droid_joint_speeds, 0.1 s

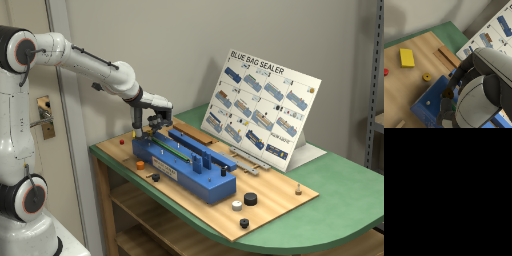R joints -21 4 121 -17 20 11, 584 211 77, 2 0 -100, 96 27 2, 7, tips 25 46 155, 25 86 157, 9 63 99, -14 58 89, -31 58 79. Torso joints 457. Base. Camera -321 -1293 960, 52 73 -44, 80 -60 -5

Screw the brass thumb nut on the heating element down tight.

[0.00, 0.00, 0.00, 0.00, 0.00, 0.00, 0.92, 0.004, -0.037, 0.006, -0.005, 0.041, 0.006, 0.000, 0.000, 0.000, 0.000, 0.000, 0.000, 0.000, 0.000, 0.000, 0.000, 0.000, 0.000, 0.00]
